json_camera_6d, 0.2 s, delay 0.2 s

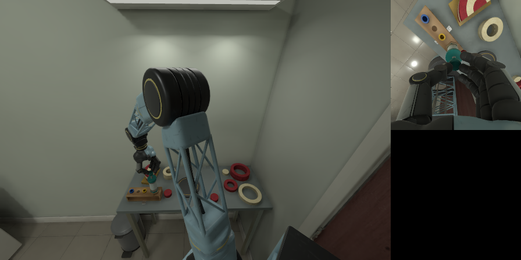R -283 247 808, 6 85 53, 69 -42 59, 13, tips 0 -19 176, 30 18 178, 0 17 178, -30 18 178. Camera 1722, 0 -88 -48
{"arm": {"position": [-0.283, 0.247, 0.808], "rotation": [-0.723, -0.328, 0.608, 0.688, -0.416, 0.594], "gripper": 0.013, "thumb": [0.000, -0.019, 0.176], "index": [0.030, 0.018, 0.178], "middle": [0.000, 0.017, 0.178], "ring": [-0.030, 0.018, 0.178]}}

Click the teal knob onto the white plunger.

{"arm": {"position": [-0.283, 0.197, 0.783], "rotation": [-0.723, -0.327, 0.609, 0.688, -0.420, 0.592], "gripper": 0.051, "thumb": [0.000, -0.040, 0.176], "index": [0.030, 0.036, 0.178], "middle": [0.000, 0.035, 0.178], "ring": [-0.030, 0.036, 0.178]}}
